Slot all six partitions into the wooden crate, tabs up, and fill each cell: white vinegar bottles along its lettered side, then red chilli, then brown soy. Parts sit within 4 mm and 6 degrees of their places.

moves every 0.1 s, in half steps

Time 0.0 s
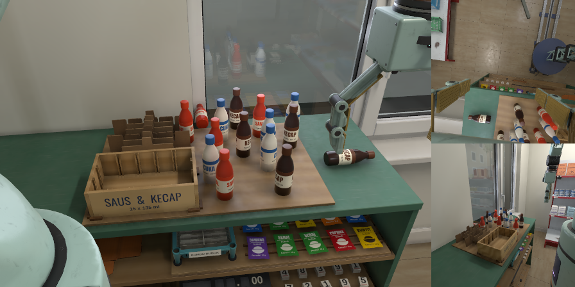C533 R573595388500600500401500489176e511414358

hold
B496500500
B486500500
B472500500
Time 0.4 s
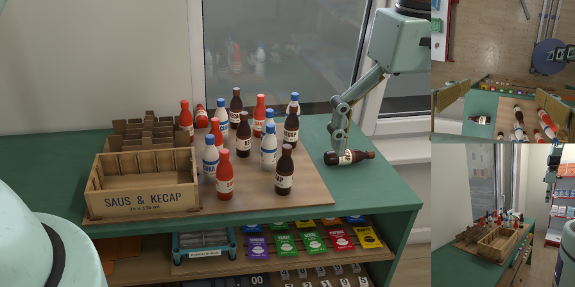C533 R573595385500600499401500489176e511414357

B458500500
B448500500
B442500500
B441500500
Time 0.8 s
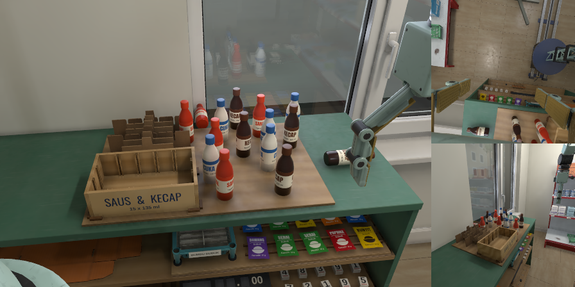C533 R575595363500600500401500489176e514414336

B445500500
B452500500
B462500500
B474500500
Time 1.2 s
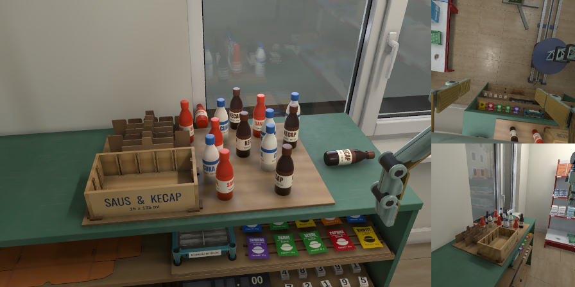C533 R577595343500600501401500489176e516414315

B489500500
hold
hold
hold
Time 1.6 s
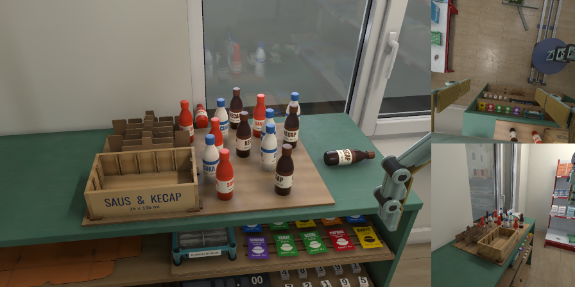C533 R577595343500600500401500489176e516414313

hold
hold
R486502516500506500460
R466502536500512500460
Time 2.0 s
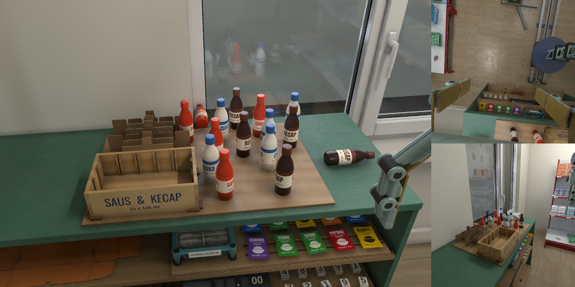C533 R576595344500600500400500492176e516414313

R440504563500518500460
R420506581500524500460
R409508592500528500460
R406506598500530500460
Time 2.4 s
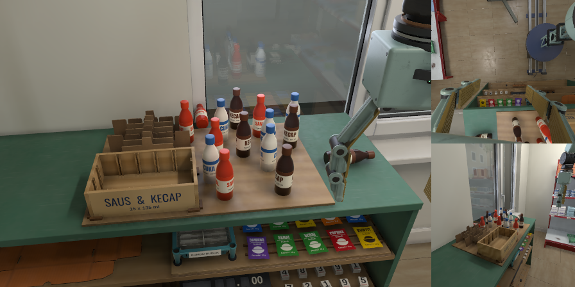C533 R559597362501600499401501511126e508413324

R404506599502532502460
R404506599502532504460
R404508599504530504460
R404508599504530504460
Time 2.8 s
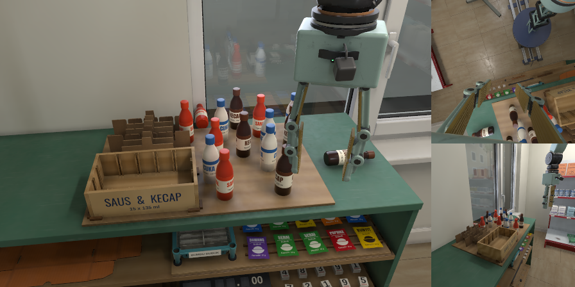C533 R539598383502600499406502534068e496413337

R404508599504530504460
R404506599504530504460
R404508599504530504469
R404508599504530504500
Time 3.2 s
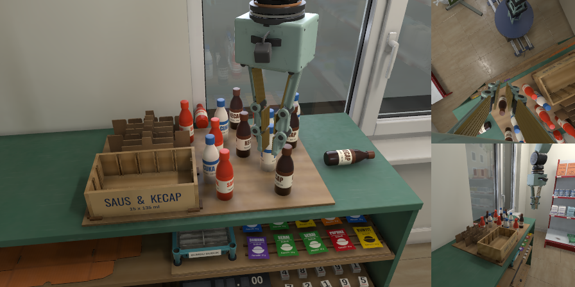C533 R519599404502600499416503554016e484415350

R406508598503530506500
R406506598503532506500
R404508601504532504500
R404508601504530504500
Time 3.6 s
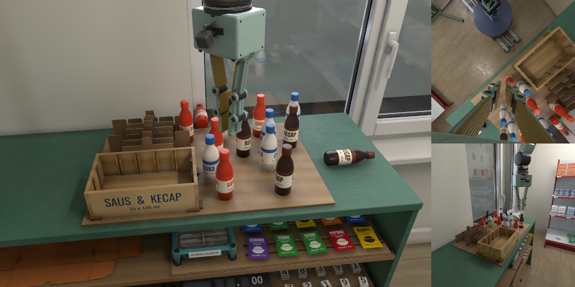C533 R499601424502600498431503572016e473418363

R404508601504530504500
R404508601504530504500
R404508599504530504500
R406508598504530504500
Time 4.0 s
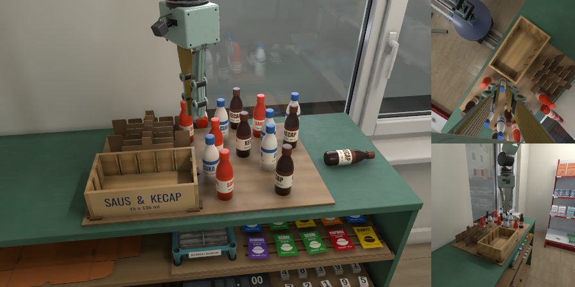C533 R479602445502600498449502586016e460424375

R406510600504532504500
R404512601504532504500
R406518598504530504500
R408526598504530504500
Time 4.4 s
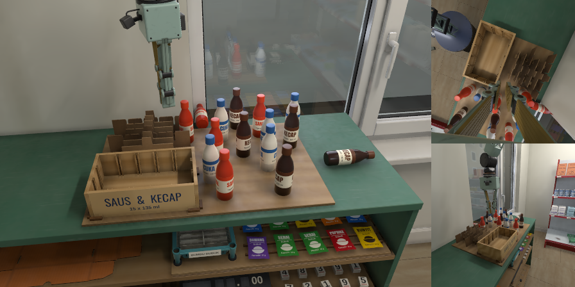C533 R460605466501600498470502595016e449433387

R410540596504530502500
R415556589504528502500
R431576572506522501500
R453586551506514503500
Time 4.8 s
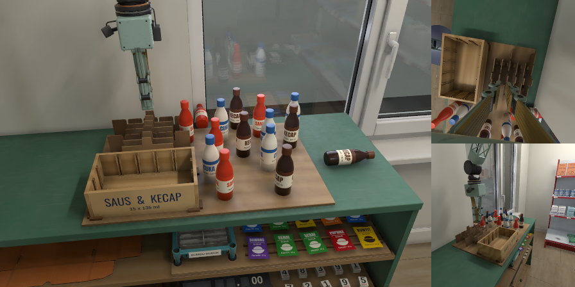C533 R443618483501600497488503599016e438447401

R477578527506508503500
R493558511
R502532500
R504512500
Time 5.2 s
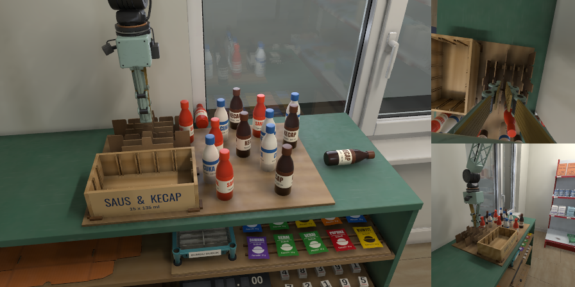C533 R442628485500600499490501600016e437456407

R502504500
hold
hold
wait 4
R500500502
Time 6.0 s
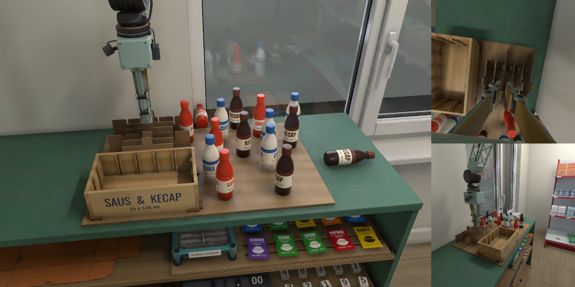C533 R442629485500600500490500599016e437456407

hold
hold
hold
R500514498
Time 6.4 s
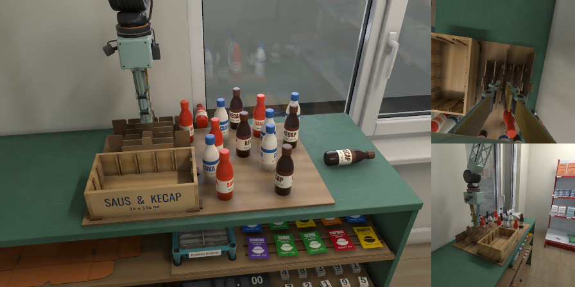C533 R442629485500600500490500599016e437456407

R500530496
R500544498
R500546498
R500540500
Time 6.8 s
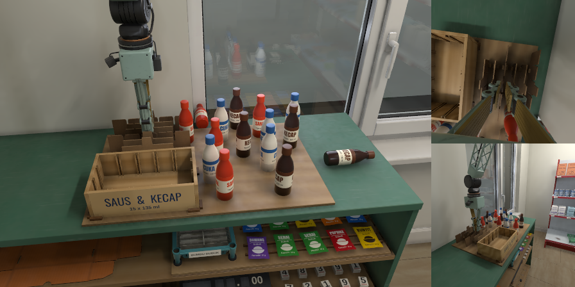C533 R442638485500600500490500599016e438461410

R500530500500500500484
R500516500
hold
hold
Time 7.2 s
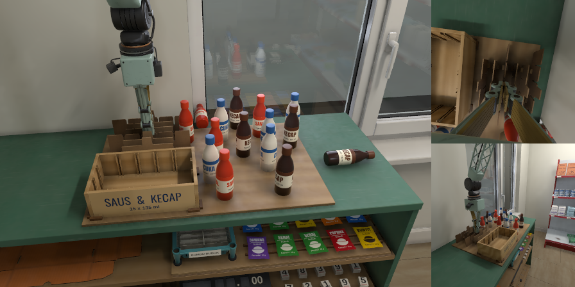C533 R442641485500600499490501599002e438464412

hold
hold
R500496500
R500476500
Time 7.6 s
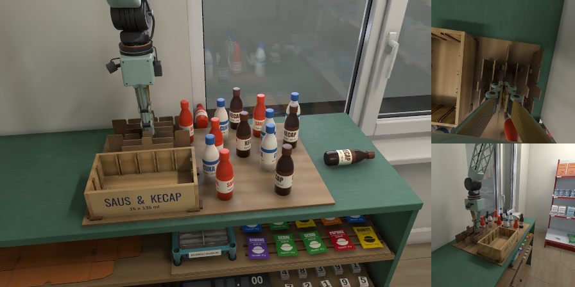C533 R442640485500600500490500599002e438464411

R500450500
R500412496
R501384490
R503370472
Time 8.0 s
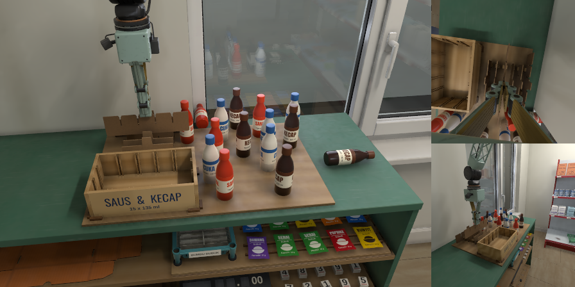C533 R442620483500600501490499599002e437452404

R505374447498500498500
R508396419498500496500
R511420392
R515454374495500494500
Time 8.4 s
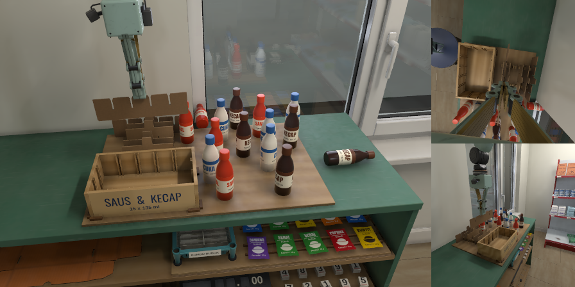C533 R443600465502600503490497599002e437431386

R514480364493500495500
R513504360493500495500
R514524366493500495500
R512550388
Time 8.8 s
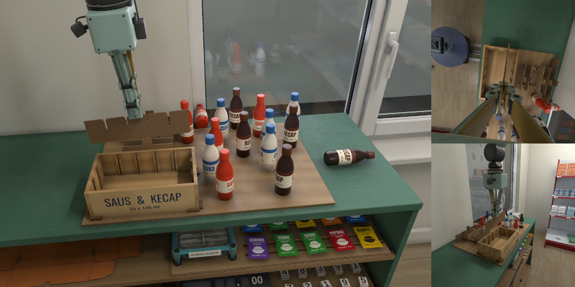C533 R446602437505600504489497599002e437418372

R510570419494500497500
R506570457
R502556484
R500532496
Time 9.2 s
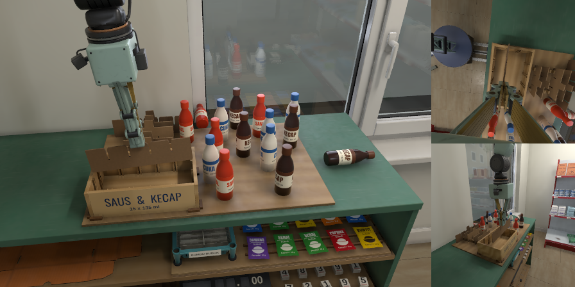C533 R447615429507600501489500599002e438423378

R500516498
R500502498
hold
hold
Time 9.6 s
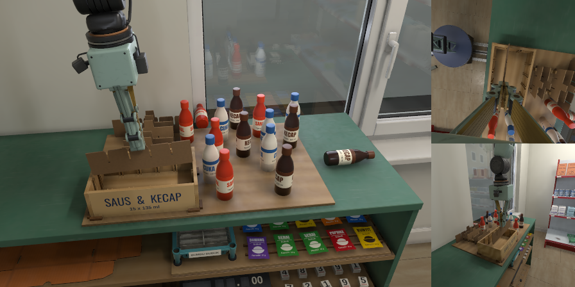C533 R447616429507600501489500599002e438424379

R500510498
R500522498
R496526498
R494522499
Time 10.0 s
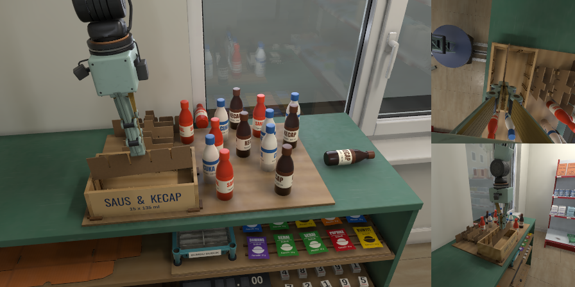C533 R446620429507600501490500599002e438427382

R496520498498500504500
R502520500499500508500
R506526501499500510500
R508536501501500510500
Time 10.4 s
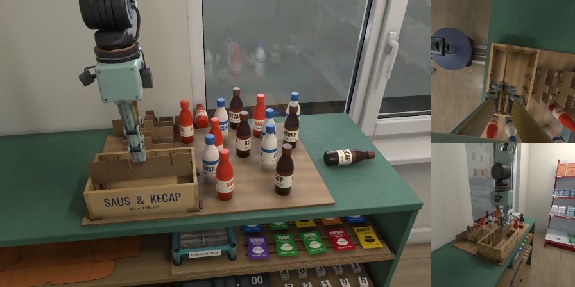C533 R447625429502600500490500599002e440430385

R506548501501500506500
R504554500
R500552498
R500542498
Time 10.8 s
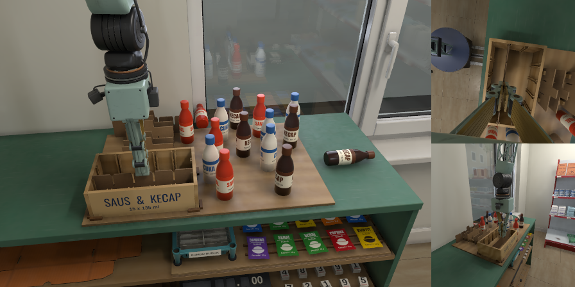C533 R447636429500600500490500599002e444438393

R500526500
R500514500
hold
hold
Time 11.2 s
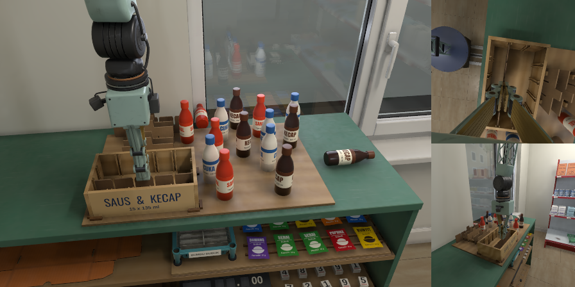C533 R447639429500600500490500599002e444441395

hold
R500502500500500500510
hold
hold
hold
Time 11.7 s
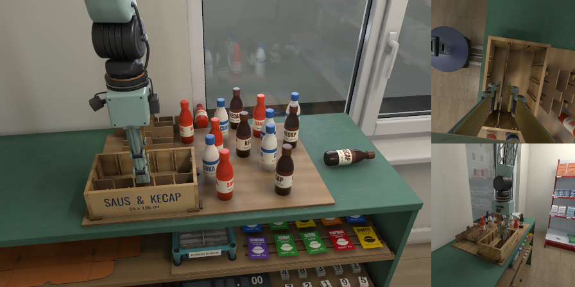C533 R447639429500600500490500599016e444441395

hold
hold
R500486500
R500464500
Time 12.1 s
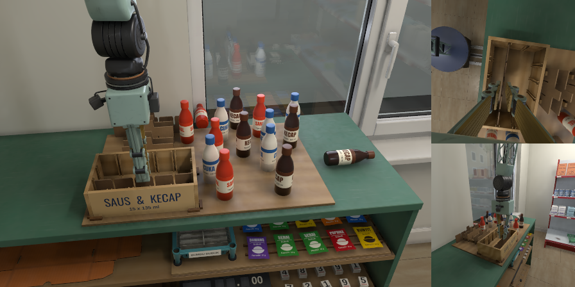C533 R447637429500600500490500599016e444441394

R498430504
R497400512
R496394537
R494414573
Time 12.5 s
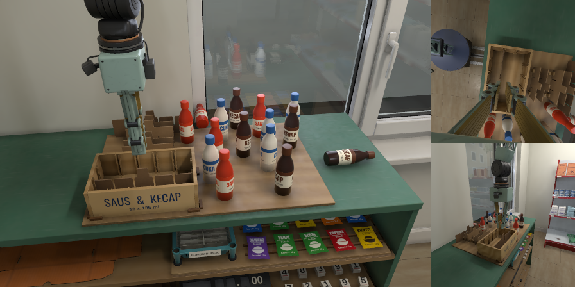C533 R447618434500600501490499599016e442428383

R489448610
R486472632
R483486641
R483492645
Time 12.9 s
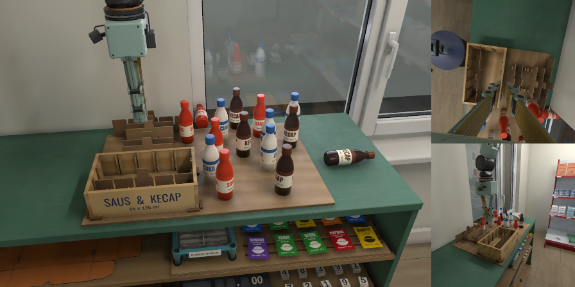C533 R444611461500600499490501599016e439432387

R483496647
R485500646
R483510645
R483522643
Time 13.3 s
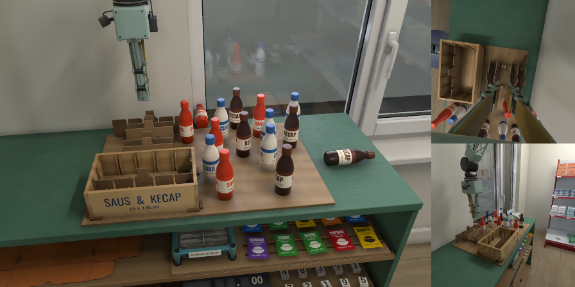C533 R441611490500600497490503599016e437448401

R485544628
R489570602
R493578565
R497570530
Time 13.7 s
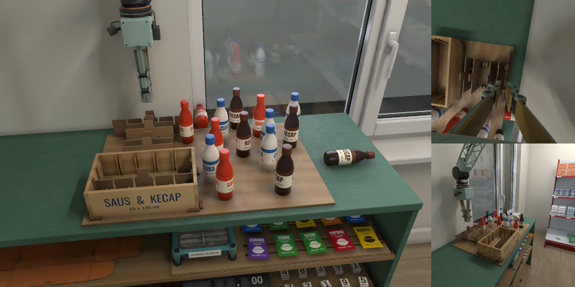C533 R439625509500600497490503599016e435470415

R499546508
R500526500
hold
hold
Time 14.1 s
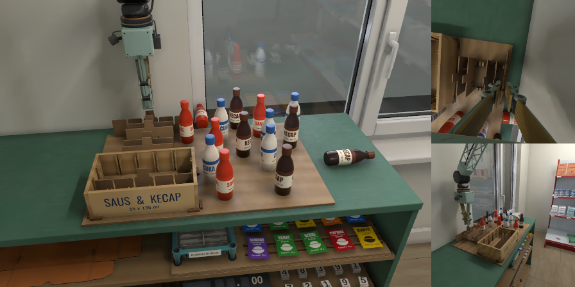C533 R439629509500600500490500599016e436472416

hold
R500502500
hold
R500508500
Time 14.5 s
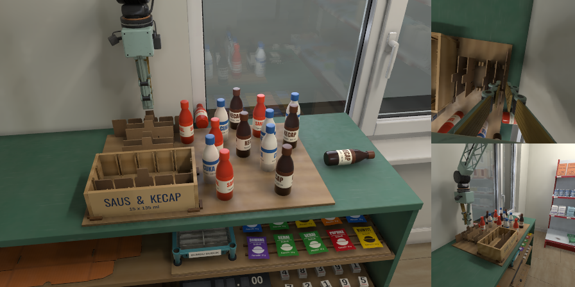C533 R439629509500600500490500599016e436472416

R500522500
R500536502
R500544502
R500542500
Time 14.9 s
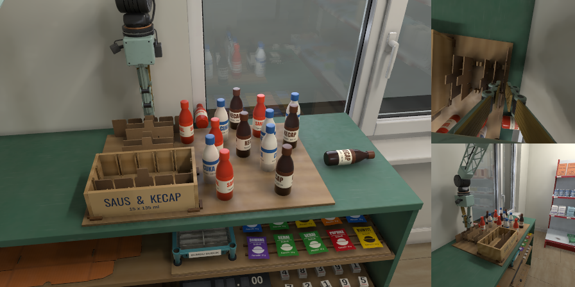C533 R439637509500600500490500599016e436476418

R500534498
R500520500500500500484
R500508500
hold
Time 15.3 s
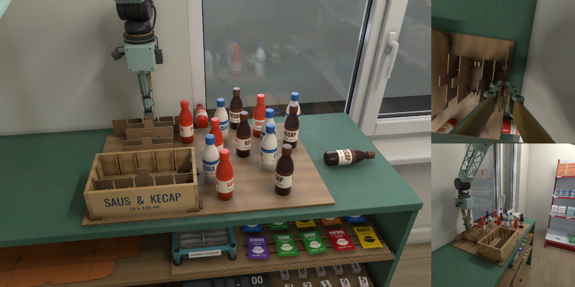C533 R439641509500600499490501599003e436480420

hold
hold
hold
R500488500
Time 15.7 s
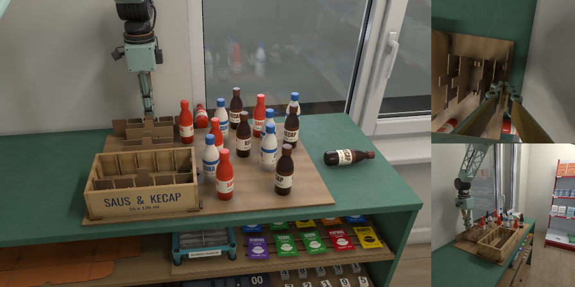C533 R439641509500600500490500599002e436480420

R500468500
R500434500
R500400500
R500374498
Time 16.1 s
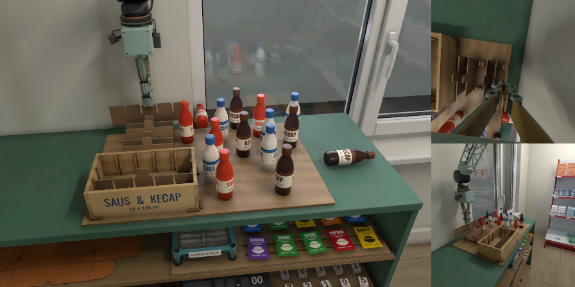C533 R439625509500600501490499599002e436471416

R500364498
R502370484
R504382459498500498500
R508402427
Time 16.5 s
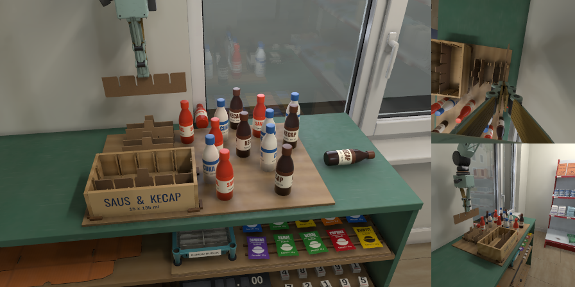C533 R439599503501600502490498599002e435453405

R511430396498500496500
R513462378496500496500
R514486368494500497500
R514504366494500497500
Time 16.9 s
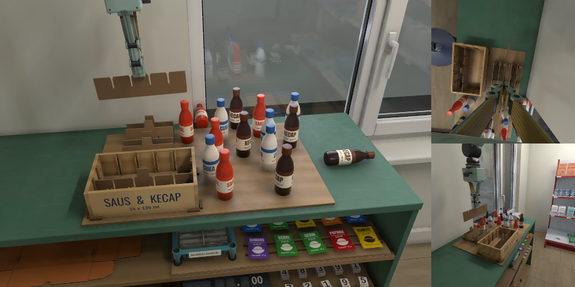C533 R442592478503600503490497599002e435432387

R514518366493500495500
R512530368
R513544372493500495500
R513562390
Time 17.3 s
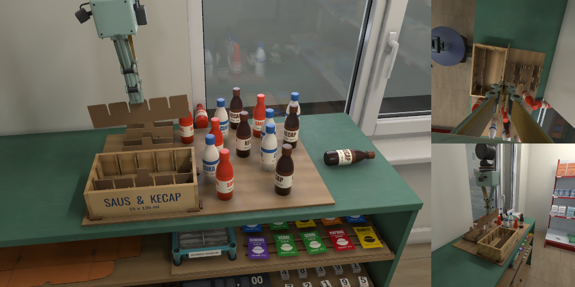C533 R445599451506600503489498599002e436422376

R507582415
R505582449
R502568478496502498500
R501540494
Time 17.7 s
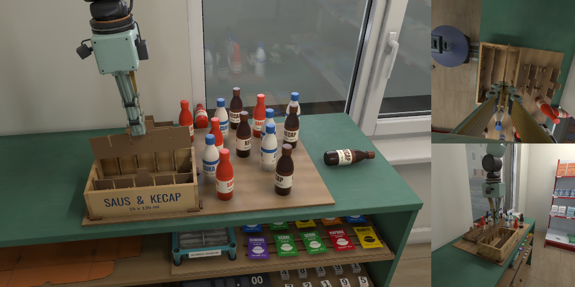C533 R446614441507600500490500600002e437427382

R500520500
R500506500
hold
hold
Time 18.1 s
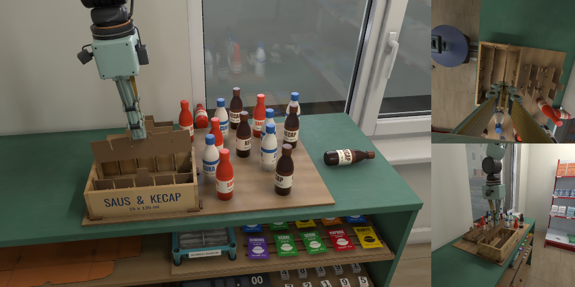C533 R446616441507600501490500600002e436428384

hold
R498512500
R498522500
R494526501
R492522499500500502500
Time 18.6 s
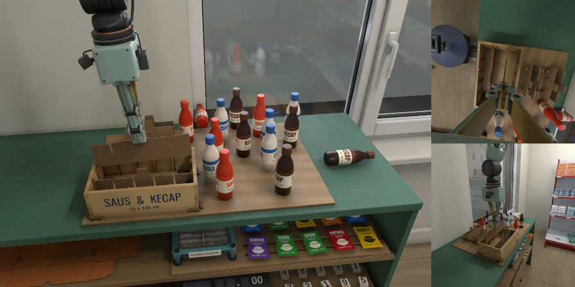C533 R445620441507600500490500600002e436431386

R496520500501500506500
R504520500499500508500
R506526499499500510500
R506536501501500508500
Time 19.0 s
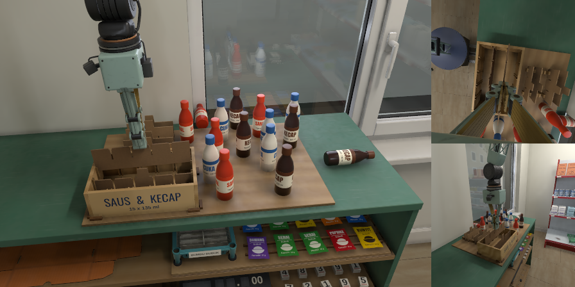C533 R445624441502600500490501599002e439434389

R504548500
R502556500
R500552500
R500542500
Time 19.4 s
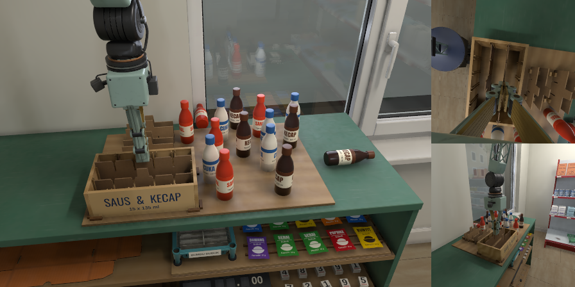C533 R446635441500600500490500599002e441442396

R500526500
R500514500
hold
hold
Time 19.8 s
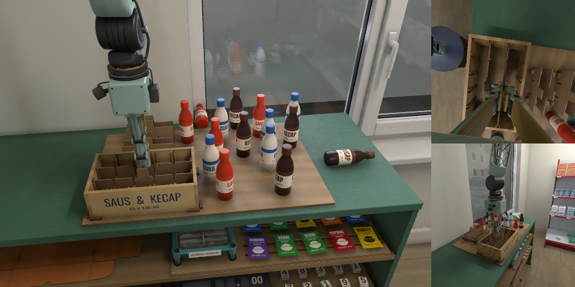C533 R446639441500600500490500599002e442444398

R500502500500500500500
hold
hold
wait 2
R502502500500500500510
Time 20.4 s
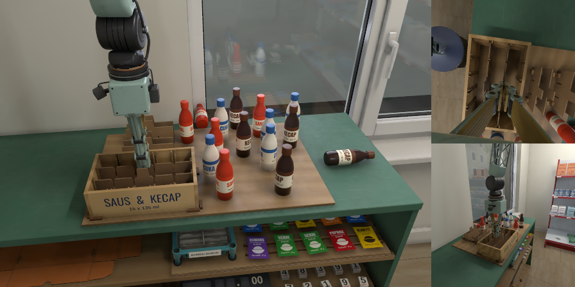C533 R446639441500600500490500599002e442444398

hold
R500500500
hold
R500488500
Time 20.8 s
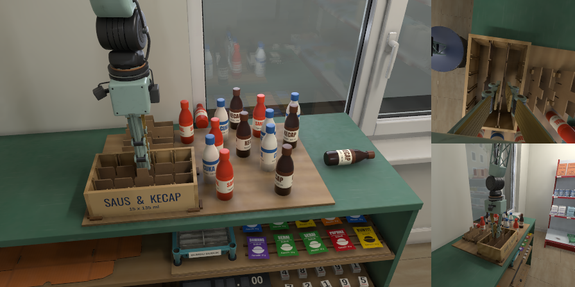C533 R446639441500600500490500599016e442445398

R500472500
R500442502
R499414508
R497408524
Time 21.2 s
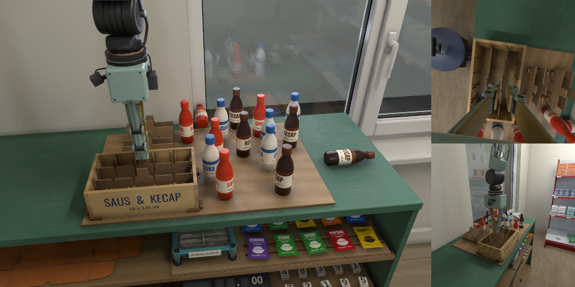C533 R446628442500600501490499599016e441436391

R493424553
R493456583
R489488606
R489520602
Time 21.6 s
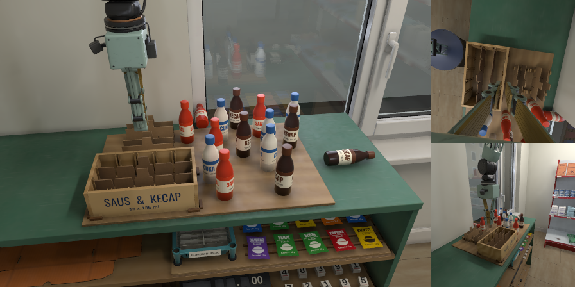C533 R444617457500600500490500599016e439435390

R492548577
R497558545
R498554518
R498538504
